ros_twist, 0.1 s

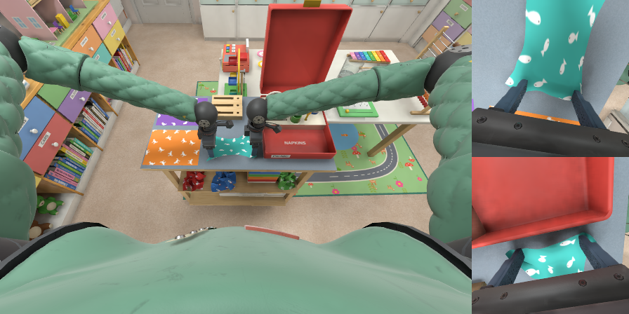R 580 -79 773, 0 0 -100, -100 1 0, 95. L 564 105 773, 0 0 -100, -100 1 0, 78. Base. Head 0 60. Camera 128 -1 1455, 49 0 -87, 0 -100 0

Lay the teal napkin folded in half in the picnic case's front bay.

right_twist: {linear: {x: 0.000, y: 0.000, z: 0.000}, angular: {x: 0.00, y: 0.00, z: 0.00}}
right_gripper: {position: 0.096}
left_twist: {linear: {x: 0.016, y: 0.017, z: 0.000}, angular: {x: 0.00, y: 0.00, z: 0.00}}
left_gripper: {position: 0.081}
cmd_vel: {linear: {x: 0.000, y: 0.000}, angular: {z: 0.00}}
head: {pan: 0.00, tilt: 0.00}
